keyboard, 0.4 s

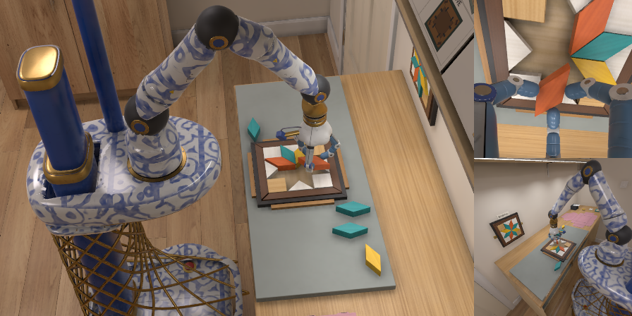R 116 1357 1318, 0 100 0, 33 0 95, 35, tips 0 -28 133, 21 13 132, -21 13 132. Base. Camera 2230, -5 71 70, 100 7 0

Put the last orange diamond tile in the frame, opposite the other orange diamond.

> a1 f6 w2 k1 q2 x15
